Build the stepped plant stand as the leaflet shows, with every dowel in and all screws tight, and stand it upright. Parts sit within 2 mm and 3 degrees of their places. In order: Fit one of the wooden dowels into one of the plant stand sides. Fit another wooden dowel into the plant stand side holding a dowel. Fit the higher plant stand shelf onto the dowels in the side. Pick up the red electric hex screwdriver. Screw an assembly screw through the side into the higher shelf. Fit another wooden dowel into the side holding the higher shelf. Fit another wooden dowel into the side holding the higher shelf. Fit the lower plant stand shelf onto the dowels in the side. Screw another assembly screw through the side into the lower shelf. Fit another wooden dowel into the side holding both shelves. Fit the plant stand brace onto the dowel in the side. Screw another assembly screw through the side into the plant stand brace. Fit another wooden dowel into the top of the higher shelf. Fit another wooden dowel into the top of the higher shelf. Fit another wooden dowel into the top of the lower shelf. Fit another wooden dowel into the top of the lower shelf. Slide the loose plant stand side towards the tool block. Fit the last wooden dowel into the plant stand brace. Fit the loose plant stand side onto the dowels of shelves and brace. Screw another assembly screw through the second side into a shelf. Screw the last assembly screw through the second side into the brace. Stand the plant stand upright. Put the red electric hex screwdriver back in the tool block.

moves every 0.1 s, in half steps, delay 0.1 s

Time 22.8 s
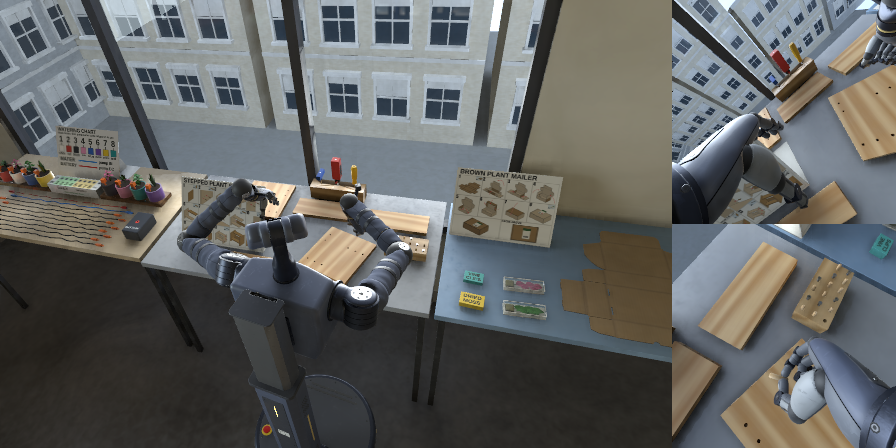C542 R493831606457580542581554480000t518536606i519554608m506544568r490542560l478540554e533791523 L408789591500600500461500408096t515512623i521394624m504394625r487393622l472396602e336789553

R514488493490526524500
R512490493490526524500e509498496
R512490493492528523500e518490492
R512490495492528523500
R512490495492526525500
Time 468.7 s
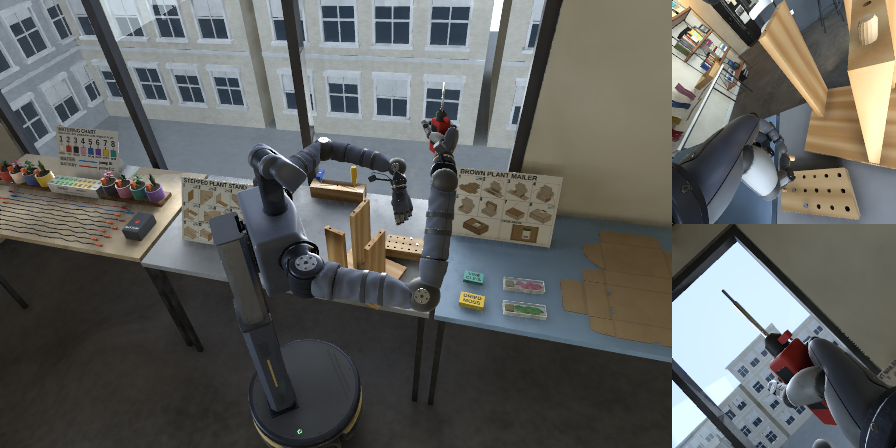C542 R555673545451493587584472546000t524533625i521547613m506533595r492532595l474544604e538742440 L535799577500600500494500600000t517465606i519446608m506456567r490459560l478459554e466745635

L471416441500514500500t500497499i500503498m500500498
L472416439499514502500
L471416438499514502500m500500501r500500501l500500501
L470420435500514500500m500500502e522454479
L468424431500516500500
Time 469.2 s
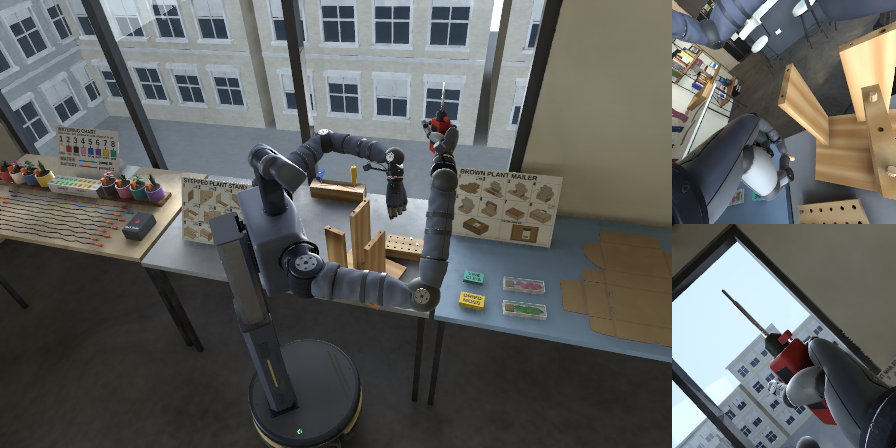C542 R555673545451493587584472546000t524533625i521547613m506533595r492532595l474544604e538742440 L528776561501600500507500600000t517464606i519446608m506456566r490458559l478459554e470734632

L466436424499518502500
L461452417499520502500
L462478420500522500500
L467508435500518500500
L478518457499512502500
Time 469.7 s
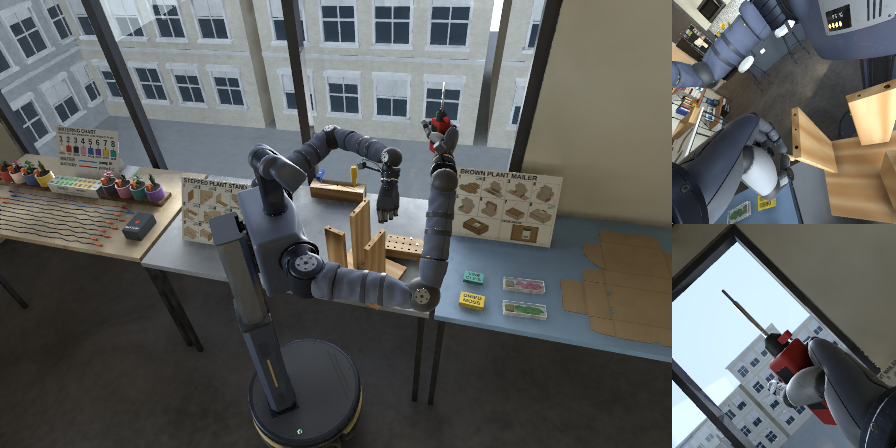C542 R555673545451493587584472545000t524533625i521547613m506533595r492532595l474544604e538742440 L519766542500600500523500597000t517464606i519446608m506456567r490458559l478459554e476728625

L489512481
hold
hold
L499500502
hold
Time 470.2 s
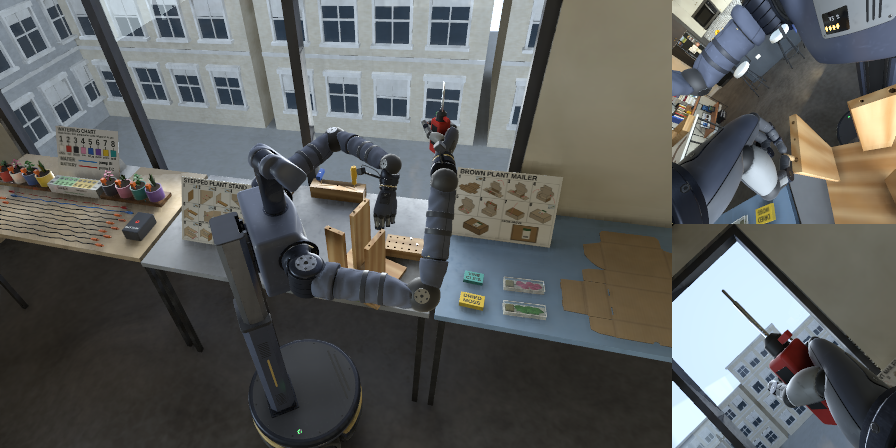C542 R555673545451493587584472546000t524533625i521547613m506533595r492532595l474544604e538742440 L517769538500600500527500596000t517464606i519446608m506456567r490458559l478459554e479729622

hold
L500504500
L499508502497500500500
L499508502494500501500
L499506502494500501500
L499504502
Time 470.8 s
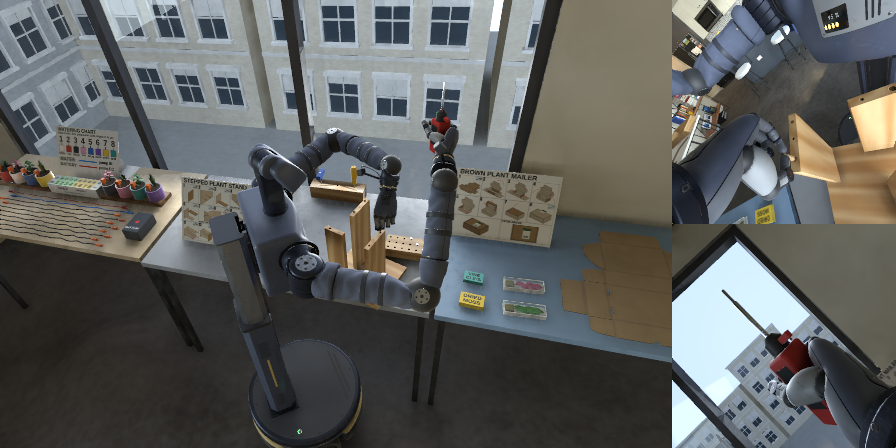C542 R555673545451493587584472545000t524533625i521547613m506533595r492532595l474544604e538742440 L517770538499600497527503596000t517464606i519446608m506456567r490458559l478459554e479731623

hold
hold
L498506499i501504497m500500502r500501501l501501501
L500510500t501492496i502509494m500500501
L499510502t501486493i503513491m500500499r500500499l501500499
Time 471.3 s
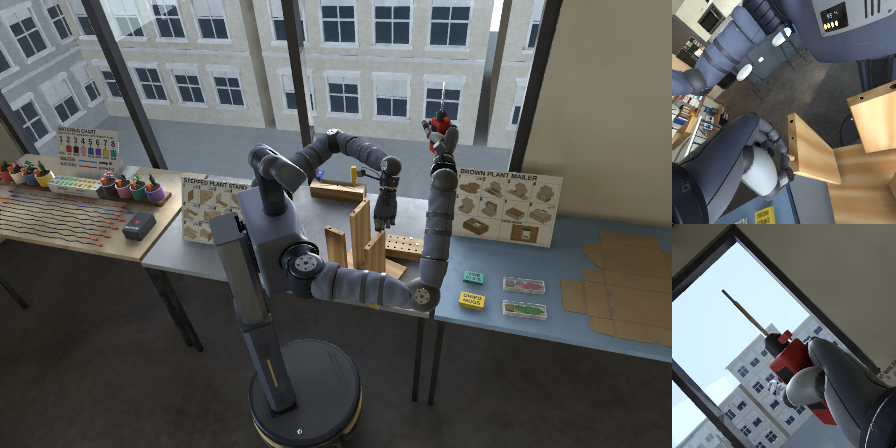C542 R555673545451493587584472545000t524533625i521547613m506533595r492532595l474544604e538742440 L517772538499600497527504596000t517464606i519446608m506456568r490459560l479460555e479732623

L499508502t502485492i503514490m500500497r500499498
L498506499i503515490r500499497l500499498
Lt502482489i504518487m500500497l500499498
Lt503479486i505520484m500499498r499499498
Lt503476484i505522481m500499498r499499498l500499498
Lt504474481i506524478
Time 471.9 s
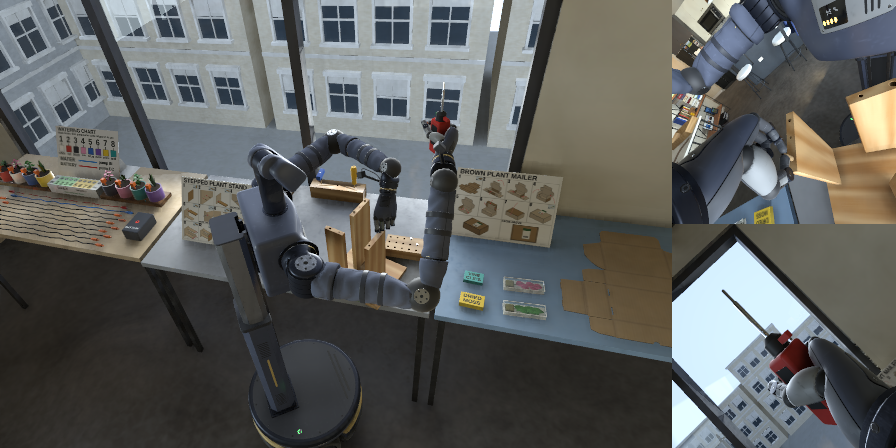C542 R554673545451493587584472545000t524533625i521547613m506533595r492532595l474544604e538742440 L517773538499600496527504596000t517464606i519446608m506455564r490458557l479458552e479732623

L500500500t504475482i506524479
L500492500t503478485i505521482
L500486500t502481489i504518486m500500499
L500486500t501486491i503515489r500499499l500500499
Lt501489494i502512492
Lt500494497i501508495
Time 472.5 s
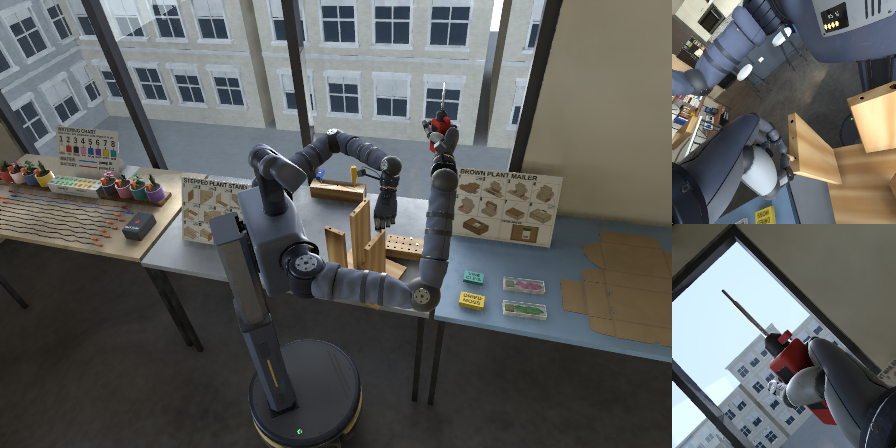C542 R555673545451493587584472545000t524533625i521547613m506533595r492532595l474544604e538742440 L517771538499600496527504596000t517464607i519446609m506455562r490457555l478458550e479731623

Lt501495497i501506495
hold
Lr500500501l500500501
L497504500t501489495i502510494m500500502r500501502l501501502
L497508500t502484491i503514490
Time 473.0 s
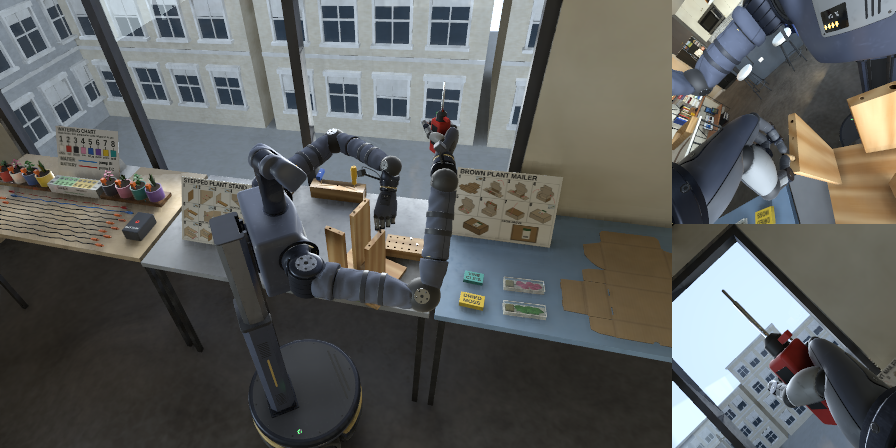C542 R555673545451493587584472546000t524533625i521547613m506533595r492532595l474544604e538742440 L517771538499600497527504596000t517464607i519447608m506455562r490457556l478458551e479732623

L499510502m500500501
L500510500i504515490r500500499
Lm500500499l500499499
Lt502482489i504518487
Lt503478486i505520484
Lt504476483i506523481
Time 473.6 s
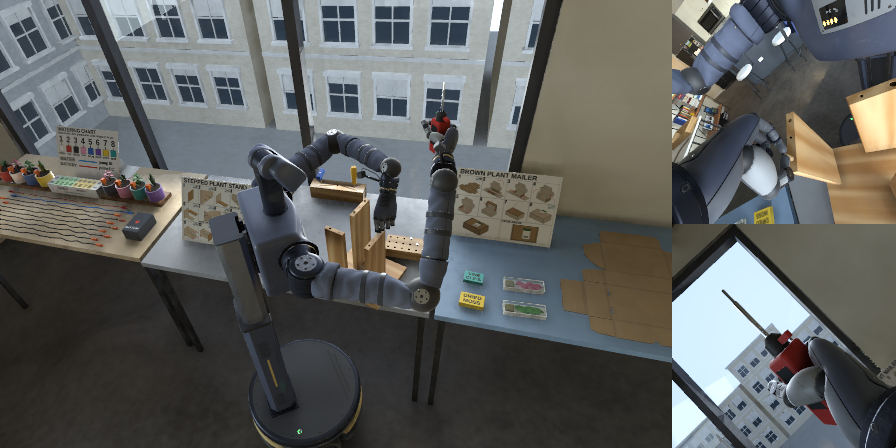C542 R554673545451493587584472545000t524533625i521547613m506533595r492532595l474544604e538742440 L517772538499600496527504596000t517464607i519446608m506455563r490457556l478458551e479732623

Lt504472479i506525477
L499508502t505470476i507527474
L499512502
L500516500i507528473
L500518500
L497520500
L497522500t504473478
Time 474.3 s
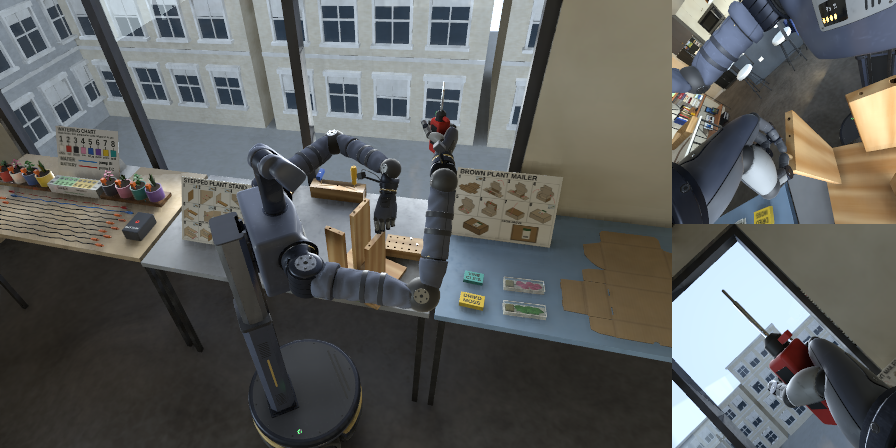C542 R554672545451493587584472546000t524533625i521547613m506533595r492532595l474544604e538742440 L517774538500600496526504596000t517462605i519445608m506455563r490457556l478458551e478733624

L498524499
Lt505473478i507528475
hold
hold
hold
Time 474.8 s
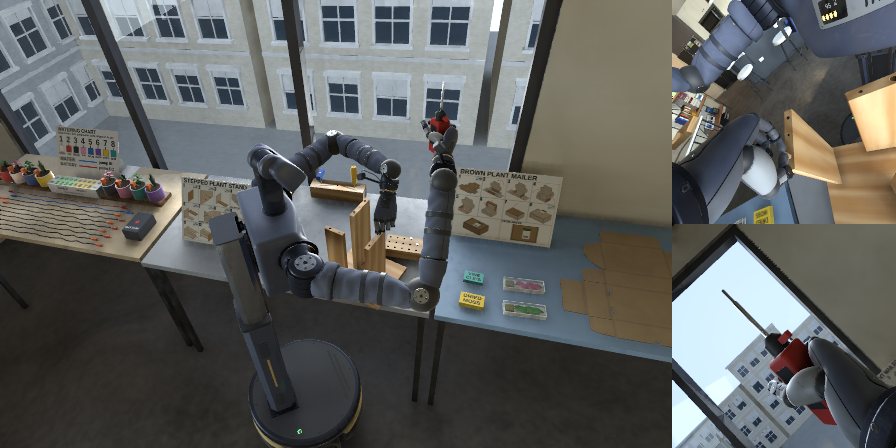C542 R554673546451493587584472546000t524533625i521547613m506533595r492532595l474544604e538742440 L517775538500600496526504596000t517461605i519444608m506455563r490457556l478458551e478734624

L497514497t504475481i506527479
L497508497t502488493i503514492
L497504497t500501500i500501500
L498500499t500502500i500498500
L498498499t500503500i500496500
L497494500t500504500i500495500
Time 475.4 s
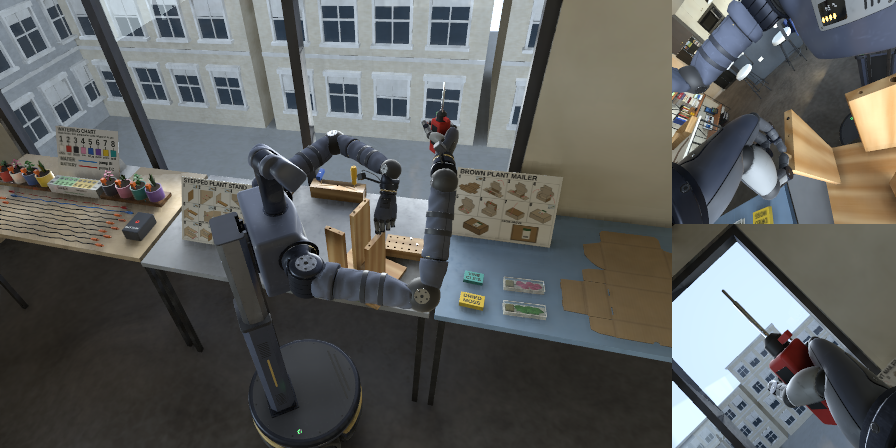C542 R555673545451493587584472545000t524533625i521547613m506533595r492532595l474544604e538742440 L517774538499600496527504596000t517463605i519444608m506455563r490457556l478458551e479733624

L499488502t500506502i499494500m500501504r500502502l500501501
L499484504t500504501m500502507r500501504l501502505
L500488503m500501508l500502504
Lm500500506r500501506l501502504
Lm500500505l501501504
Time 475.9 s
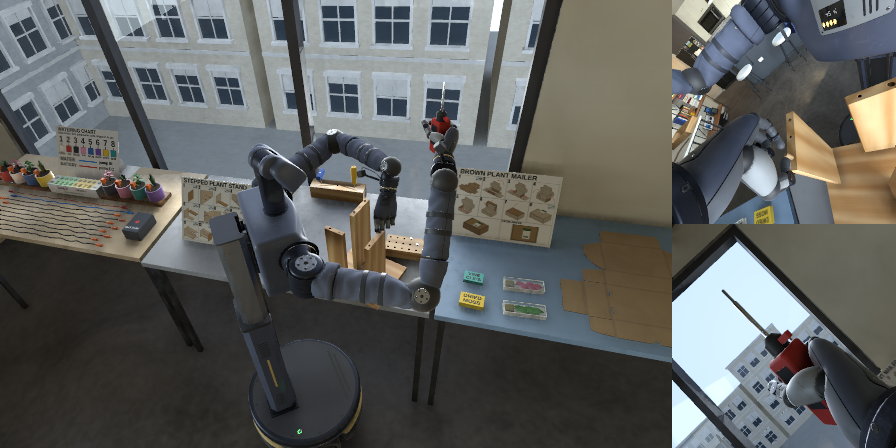C542 R555672545451493587584472545000t524533625i521547613m506533595r492532595l474544604e538742440 L517772539499600496527504596006t517468606i518438608m507457570r490458560l478460555e478732624

Lm500500502r500501505l501501504
Lt500496500i500504500m500500502l500500503
Li500505500r500500502l500500502
Lt500496500
Li500505500
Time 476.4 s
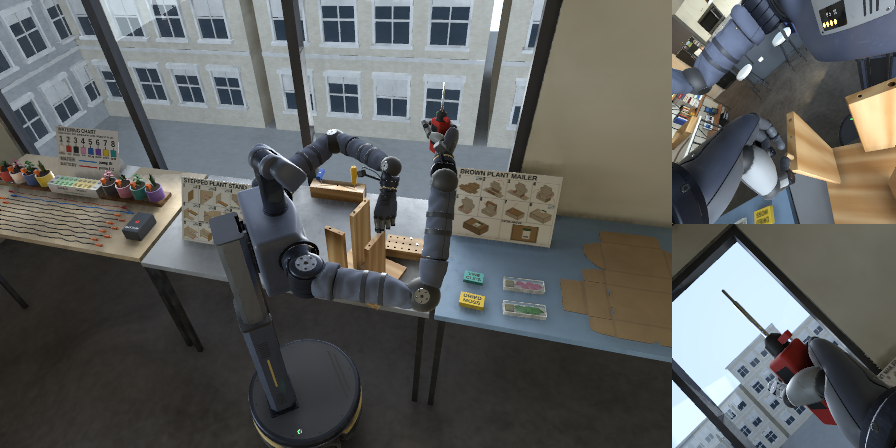C542 R555673545451493587584472546000t524533625i521547613m506533595r492532595l474544604e538742440 L517772539499600497527504596001t517465606i518441608m507457574r490460566l479461559e478732624

Li500505500
Lt500499500i501505500
Lt500498500i501505499
Lt500497500
Lt500497500
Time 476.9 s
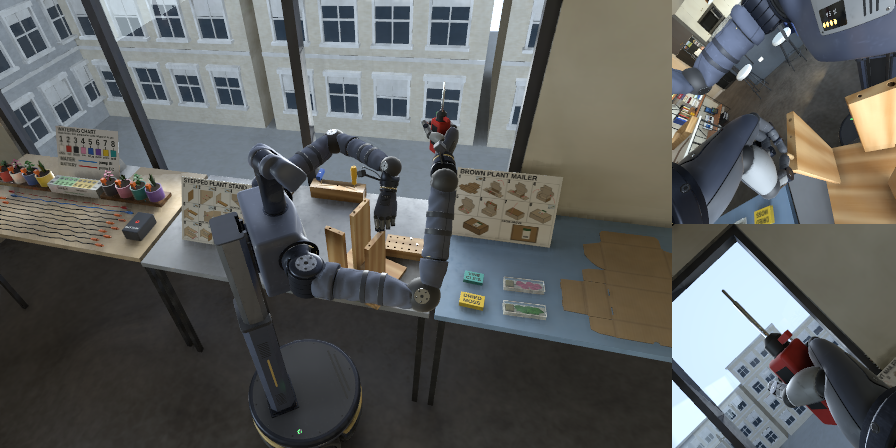C542 R555673545451493587584472546000t524533625i521547613m506533595r492532595l474544604e538742440 L517772539499600497527504596000t517463606i519448608m507457574r490460566l479461560e478732624

Lt500496500i500501500
Lt500496500
Lt501500500
Lt501498498i501503498m500500499r500500499l500500499
Lm500500497r500500497l501500498
L499504502l501500497
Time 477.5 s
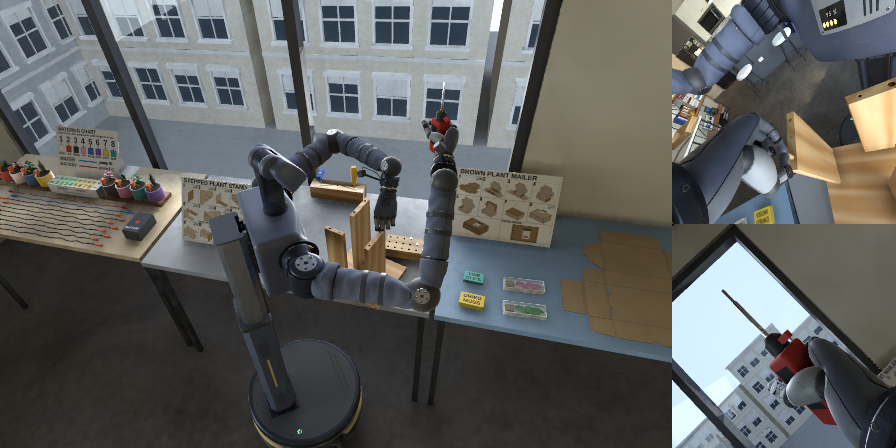C542 R555673545451493587584472545000t524533625i521547613m506533595r492532595l474544604e538742440 L517772539499600497527504596000t518460606i520449607m507457573r490460565l479461559e478732624

L499508502t500498499i500503499m500500497r500500497
L500512500m500500497r500499498l500499498
L498512499r500499498
L500514500l500499499
L500518500t501490495i501508496
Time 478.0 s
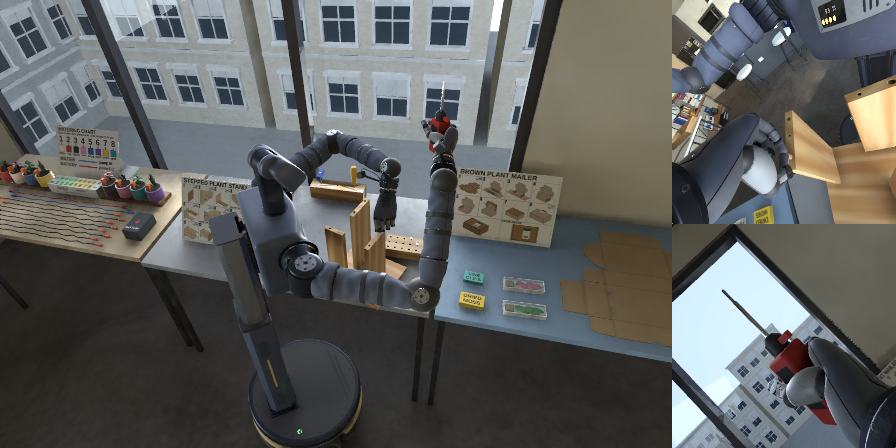C542 R554672545451493587584472546000t524533625i521547613m506533595r492532595l474544604e538742440 L517773539500600496527504596000t517461606i520450606m507457569r490459562l479460556e478733624

L500522500t504479486i504517487r500500499l500500499
L500528503t506470476i506524478m500499498r500499498l500499498
L499532502m500500497r500500497
L500534500t506471478l500499498
L500536500m500500497r500499497l500499498
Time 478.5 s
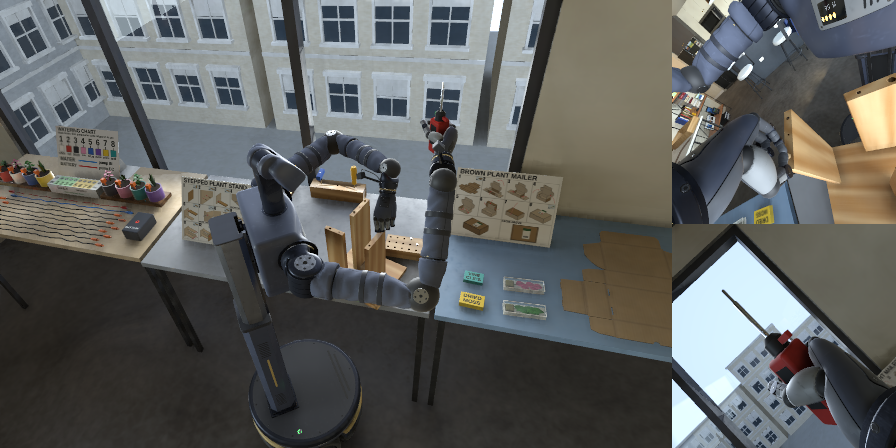C542 R554672545451493587584472546000t524533625i521547613m506533595r492532595l474544604e538742440 L517774539500600496526504596000t517460604i520450605m507456566r490459559l478459554e478734624

L501540498l500499498
L501542498i506525479m500499498
L500544500m500499498r499499499l500500499
L504502498500500500500
L503500500502502501500
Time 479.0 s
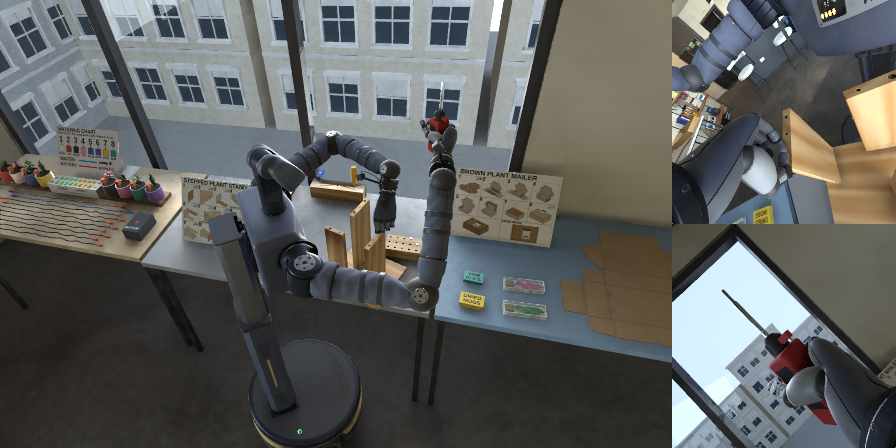C542 R554672545451493587584472546000t524533625i521547613m506533595r492532595l474544604e538742440 L517775539500600495526504596000t517459605i520449606m507455563r490457556l478458551e478734624

R506500499 L503502497t506473477
L498504499502500501500t506473476i507526476
hold
hold
L500478500502500501500
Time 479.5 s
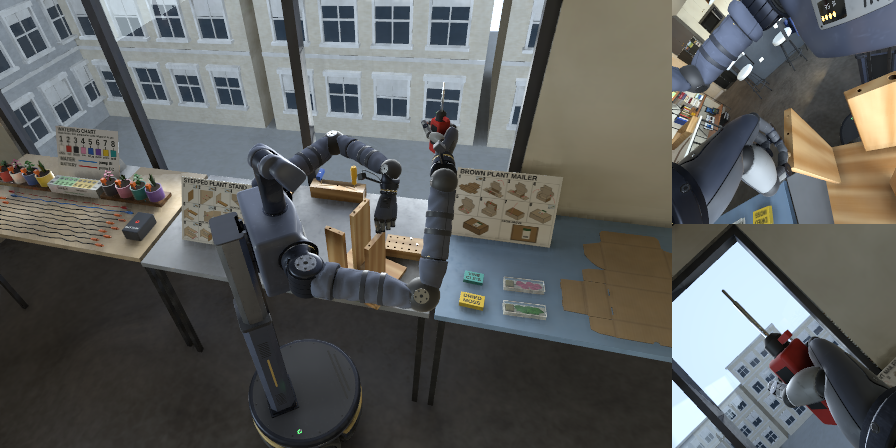C542 R554673545451493587584472545000t524533625i521547613m506533595r492532595l474544604e538742440 L518775539499600496526504596000t517458606i519449607m507455563r490457556l478458551e478734624

L510460503503496500500t505478482i505520482m500500502r500501501l500501501
L542482508505484494500t502494494i502504494m500503504r500500503
L569522517506474489500t501509500i499489500m500501509r500502508l501503505
L584544524507468488500t500514502i499485501m500501509r500501505l501502507
L589548530507466488500
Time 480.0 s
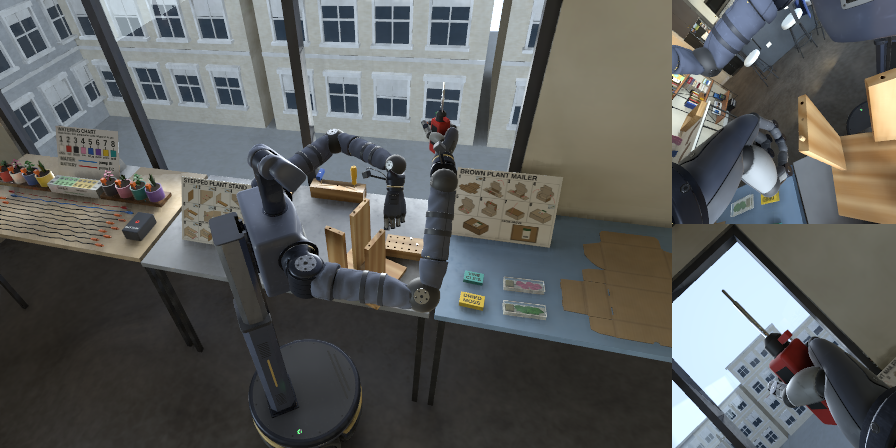C542 R554673545451493587584472545000t524533625i521547613m506533595r492532595l474544604e538742440 L531775542505600501510499599000t518464605i520441607m507457571r490459562l478461556e480732622

L585554538506466489500t499508501i498494501m499500504r500500502
L577558544508466491500
L567564551505468494500t500500499r500500502l501500501
L556570555503470497500r500500502
L545578559500470503500t500499500
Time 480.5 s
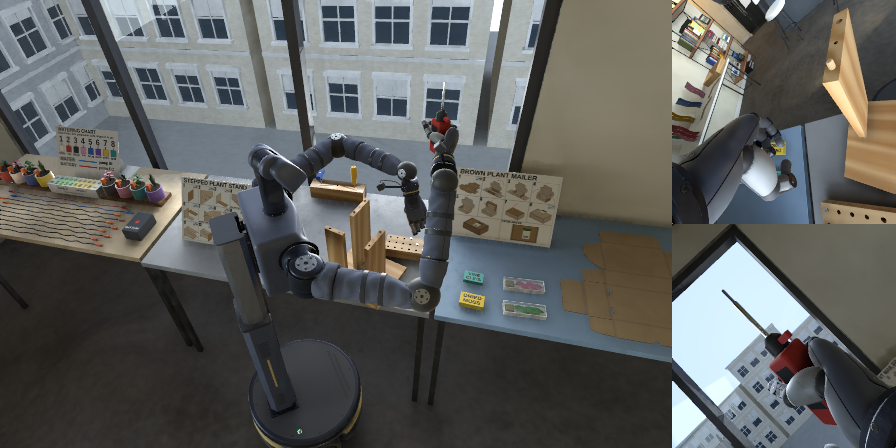C542 R555673545451493587584472545000t524533625i521547613m506533595r492532595l474544604e538742440 L551792555509599508480494598010t517471606i518435608m506457574r490459565l479461559e481737622

L535584559497472507500i499501500r500501501
L524590556492472509500t500499500
L520594552488470508500
L523594552488470506500i500501500
L527590553489468504500
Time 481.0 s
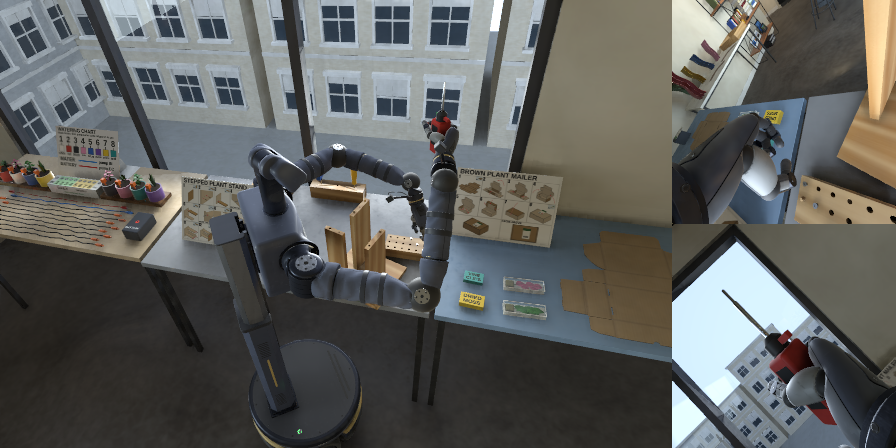C542 R555673545451493587584472545000t524533625i521547613m506533595r492532595l474544604e538742440 L558816570499600501454498589009t517470606i517435608m506457574r490460566l479461560e479751623

L533586555494466501500
L536580554500466497500
L531568551503470497500
L523552542504476498500
L512528523
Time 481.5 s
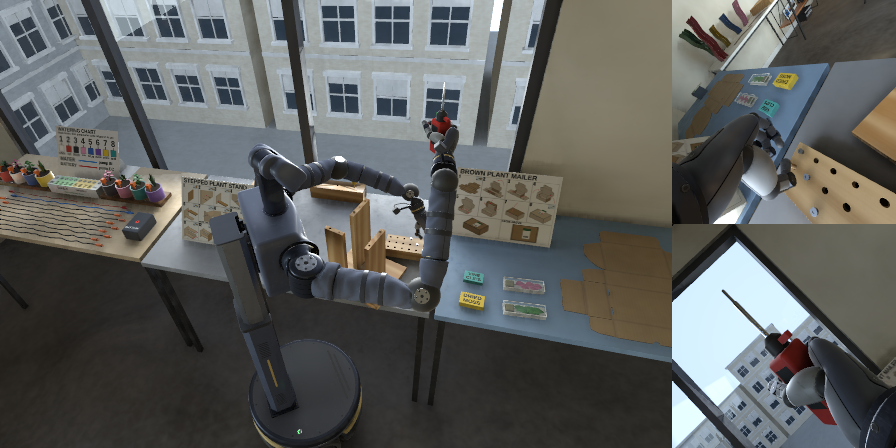C542 R555673545451493587585472545000t524533625i521547613m506533595r492532595l474544604e538742440 L566836584499600499431500573009t517470606i518436608m506457574r490460566l479461560e479762620

L503508505501496498500
hold
hold
hold
hold
L500514500
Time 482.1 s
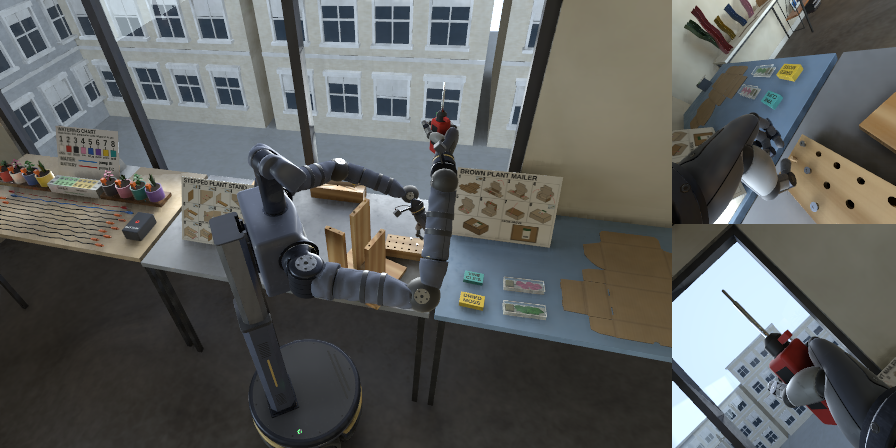C542 R555673545451493587584472545000t524533625i521547613m506533595r492532595l474544604e538742440 L567837584500600500430500571009t517470606i518436608m506457574r490460566l479461560e479763620

L500528500
L498532499
L499524502
L498514499
hold
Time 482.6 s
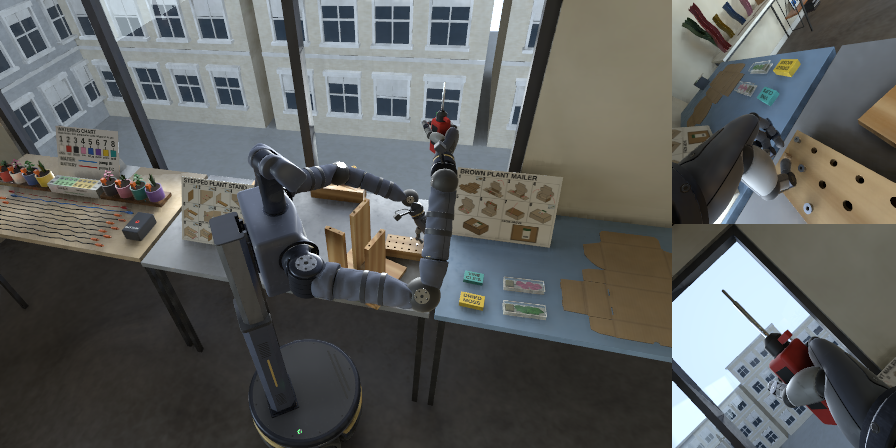C542 R555673545451493587584472545000t524533625i521547613m506533595r492532595l474544604e538742440 L567844585499600500430500571009t517470606i518436608m506457574r490460566l479461560e480767617

hold
hold
Lt500496500i500505500
hold
Li501505500
Lt500498500i501505500
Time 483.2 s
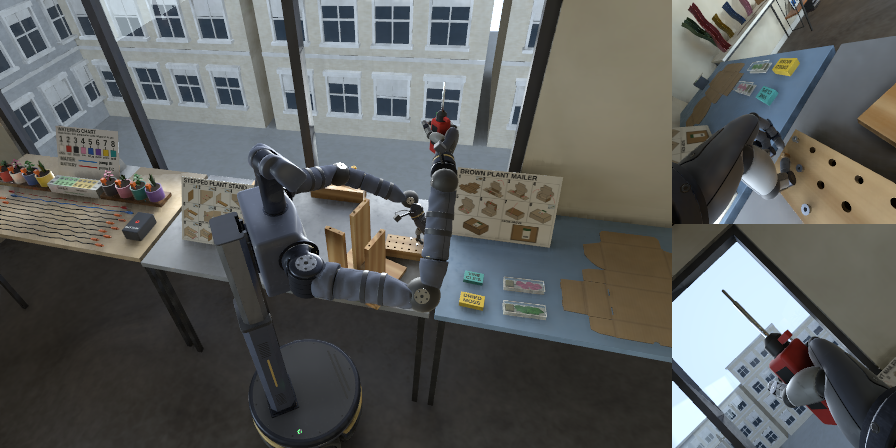C542 R555673545451493587584472546000t524533625i521547613m506533595r492532595l474544604e538742440 L567844584500600500430500571004t517467606i518439608m506457574r490460566l479461560e480767617

Lt500498500i501505500
Li500505500
Lt500498500i500506499
Lt500497500i500505499
Lt500501500i500501499
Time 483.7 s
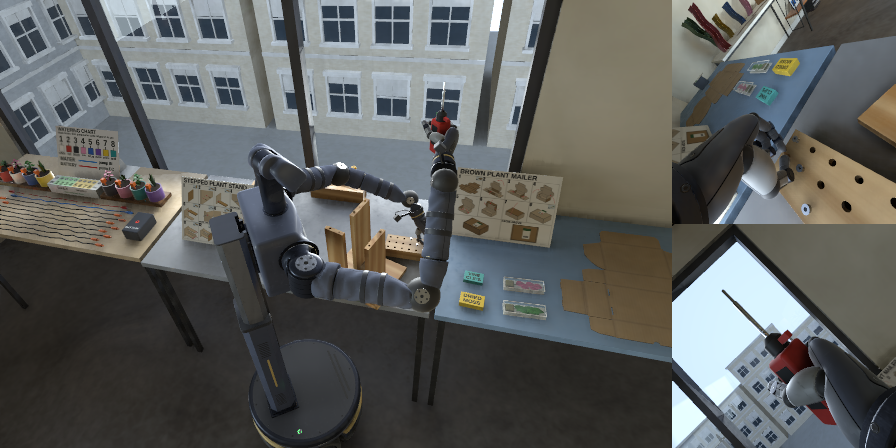C542 R555673545451493587584472545000t524533625i521547613m506533595r492532595l474544604e538742440 L567844584500600500430500571000t517464607i519445608m506457574r490460566l479461560e480767617

Lt501499498i501502498m500499499r500500499l500500499
Lt501497497i501504497m501500497r500500497l500500497
Ll501500497
Lt500496499m500500497r500500497
Lt500497499i500503499m500500497r500500497l501499497
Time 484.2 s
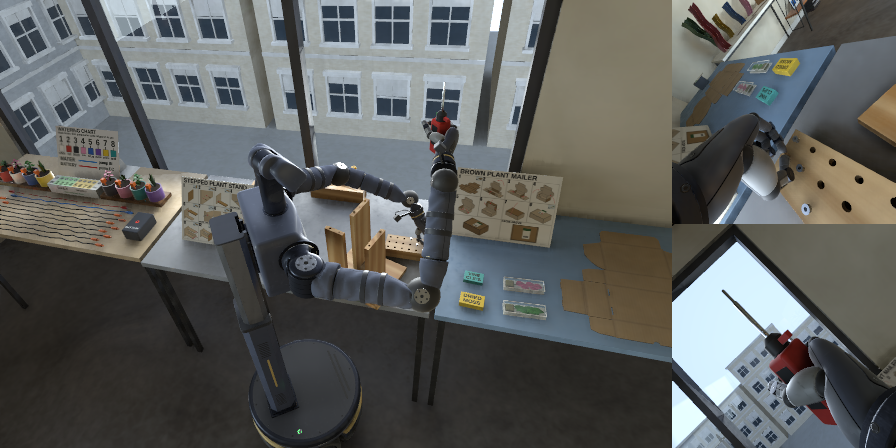C542 R555673545451493587584472545000t524533625i521547613m506533595r492532595l474544604e538742440 L567844584500600500430500571000t518465606i519446607m507457571r490460563l479461557e480767617

Lt500498500i500502500m500500497
Lt500498499m500500497r500499498
Lm500499498l500499499
L499492502
L499474502
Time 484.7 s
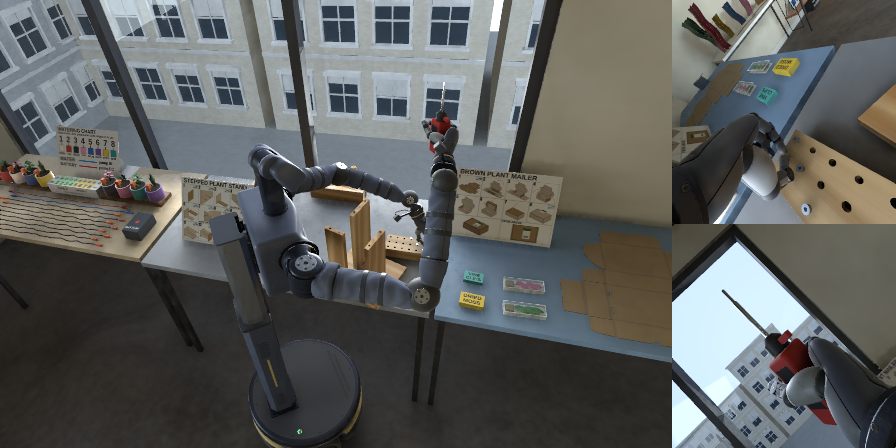C542 R555673545451493587584472545000t524533625i521547613m506533595r492532595l474544604e538742440 L567843584500600500430500571000t518465606i519446608m507456567r490459560l479460554e480766617

L500454500
L498436499
L489424488500506500500
L474416469500516500500
L462414451500524500500
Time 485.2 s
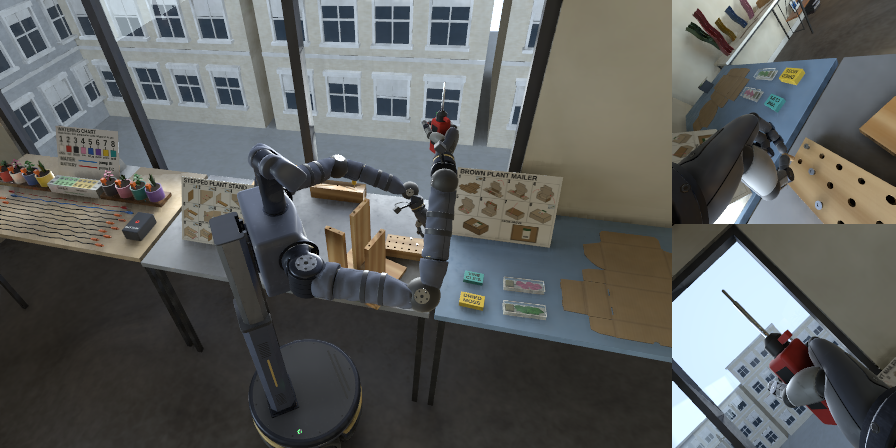C542 R555673545451493587584472546000t524533625i521547613m506533595r492532595l474544604e538742440 L565828583500600500432500574000t517464606i519446608m507456567r490459560l479460554e478756623

L460414442500526500500
L459414439500526500500t501497499i501503498l500500501
L461414437499526502500i501504498
L462414436499526502500t501496499m500500499r500499499l500500499
L462414436499524502500m500500498r500499498
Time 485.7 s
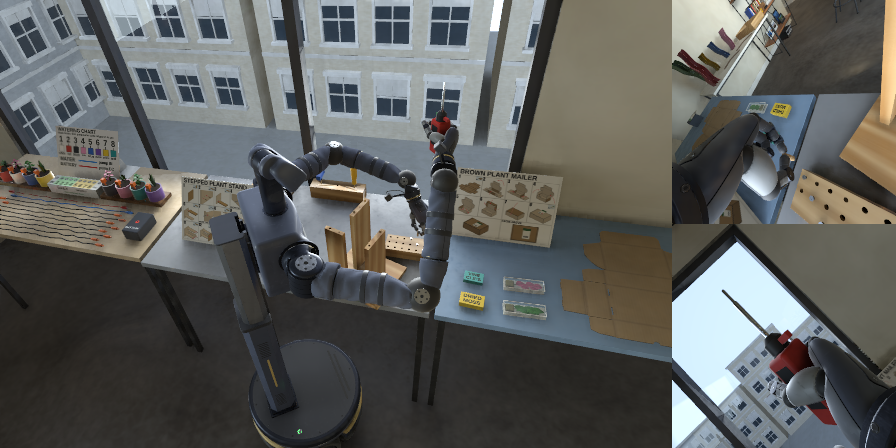C542 R555673545451493587584472546000t524533625i521547613m506533595r492532595l474544604e538742440 L556807569500600500449500586000t518464606i519446608m507456567r490459560l478460555e476746626

L459416436499524502500t500495498i501505497l500499498
L457418435499526502500m500500498r500499498l500499498
L455422435500526500500
L453424434500526500500
L446428433500528500500t500497499i500504498
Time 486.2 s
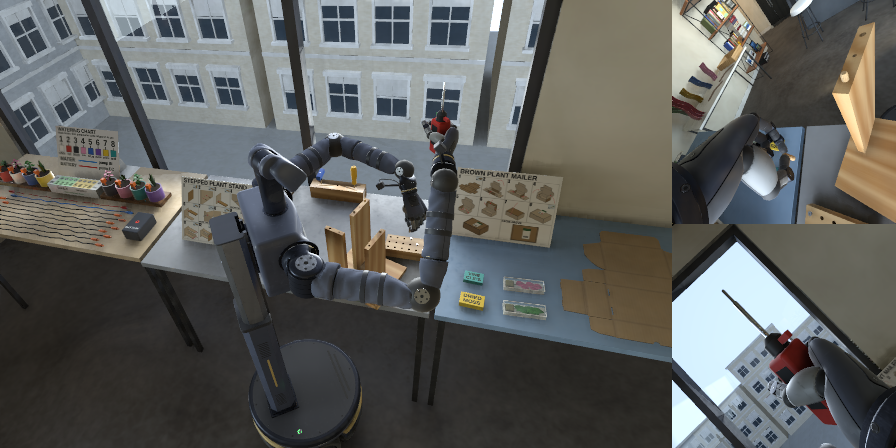C542 R555673545451493587584472546000t524533625i521547613m506533595r492532595l474544604e538742440 L543783550500600500473500596000t518464606i520446609m507456565r490457557l478459552e479733623

L442432432499530502500i500503498m500500501r500500501l501501501e512460479
L433440433499532502500m500500502r500501502l501501502e513464477
L425450434500532500500e512474479
L415466439500534500500m500500502l500500502
L407484446499536502500
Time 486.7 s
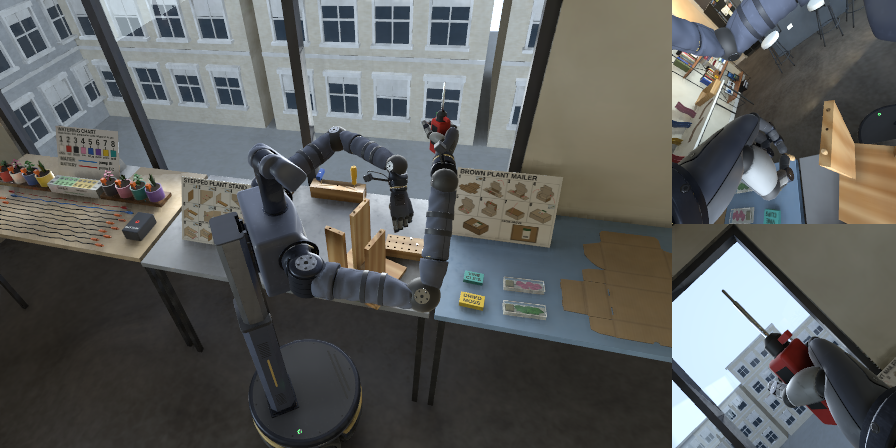C542 R555673545451493587584472545000t524533625i521547613m506533595r492532595l474544604e538742440 L526767531501600500502500600000t517464606i519446609m507456566r490458559l479460554e482725618

L409502457500534503500
L421514470499528502500
L445514482499520502500i501504498
L475508493i501503498
Lm500500501r500500501
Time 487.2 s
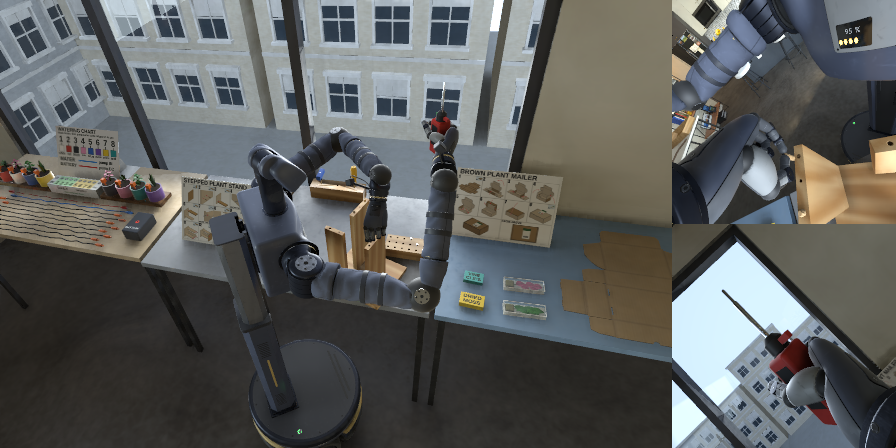C542 R555673545451493587584472546000t524533625i521547613m506533595r492532595l474544604e538742440 L506768523500600500527500596000t517464606i519446609m507456567r490458559l478459554e483726616

Li500503498
hold
hold
L498502499497500500500
L500506500
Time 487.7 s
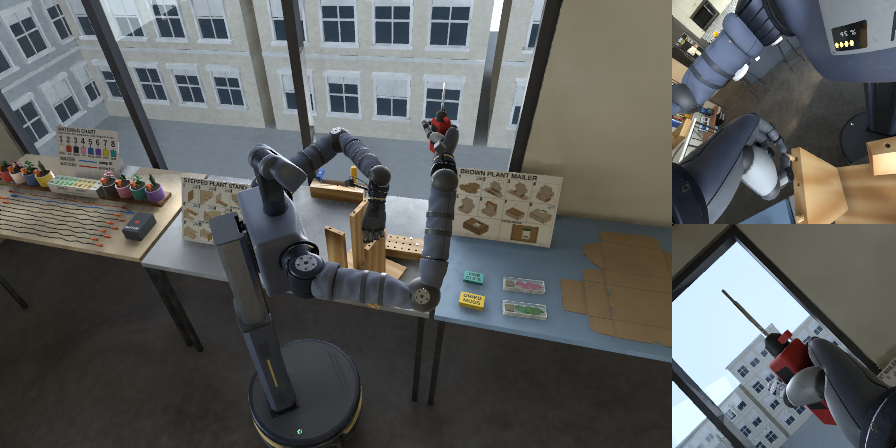C542 R555673545451493587584472546000t524533625i521547613m506533595r492532595l474544604e538742440 L506769523500600500527500596000t517464606i519446609m507456568r490458560l478459555e483727617

L500508500496500502500
L500508500496500502500
L500506500
hold
hold
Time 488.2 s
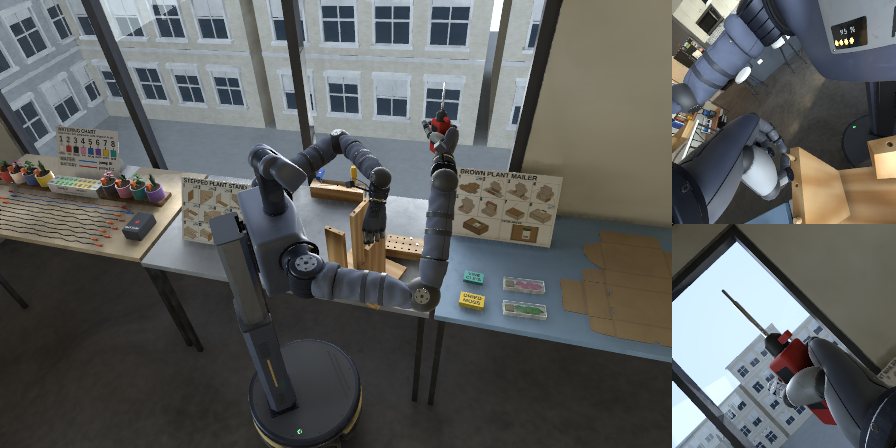C542 R555673545451493587584472546000t524533625i521547613m506533595r492532595l474544604e538742440 L507771522499600497527504596000t517464606i519446609m507456568r490458560l478459555e483729617

hold
L497504500t501494497i501506496
L497508500t502489494i503511493
L499510502t502484491i503515490m500500498r500500498l500500498
L499508502m500500497l500499498
L500506500r500499497
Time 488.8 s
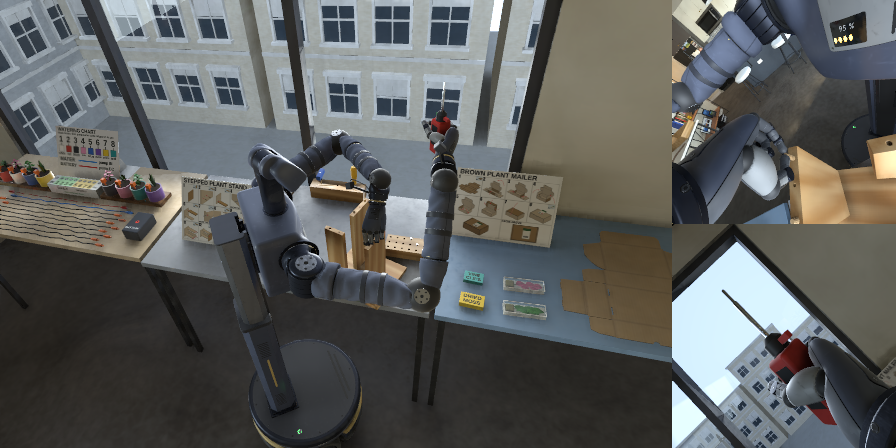C542 R555673545451493587584472545000t524533625i521547613m506533595r492532595l474544604e538742440 L506772522498600497527504596000t518464606i519446609m507456567r490458559l478459554e483730618

L500504500t503481489i504518487m500500497l500499498
Lt503479486i505520484m500499498r499499498
Lt503476483i505523481
L500504500t505472479i507526477m500499499
L500508500t505470476i507528474
L500512500
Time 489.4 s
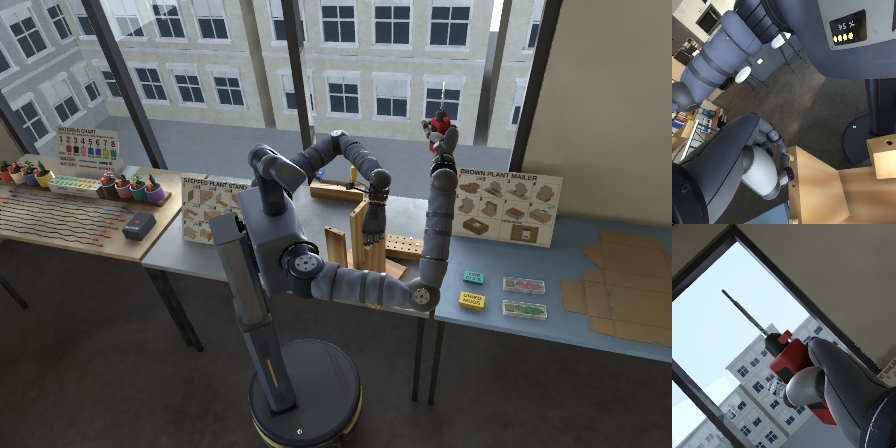C542 R554673545451493587584472546000t524533625i521547613m506533595r492532595l474544604e538742440 L506772522499600497527504596000t518464607i519446609m507455563r490457556l478458551e483730618

L500516500i508528473
L498518499500500500500
L498520499
L498522499
L498522499
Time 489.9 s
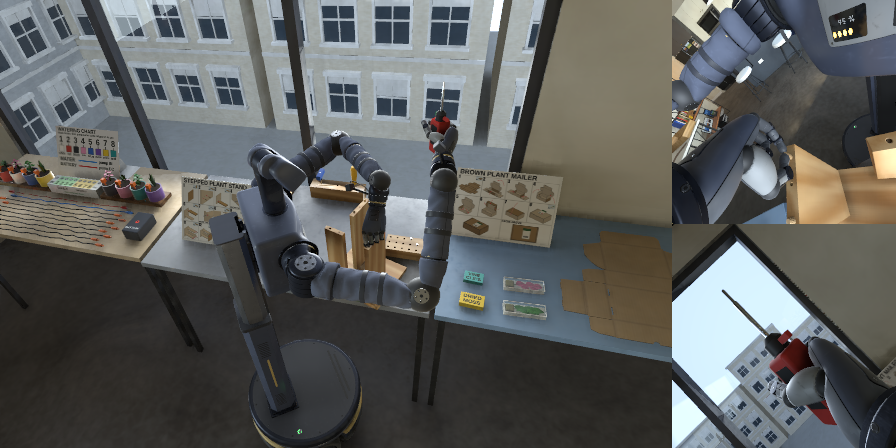C542 R554673546451493587584472546000t524533625i521547613m506533595r492532595l474544604e538742440 L507774523499600496527504596000t517462606i519445608m507455563r489457556l478458551e483731618

hold
hold
hold
L500514497t503480487i505521486
L500508497t501495497i501506497
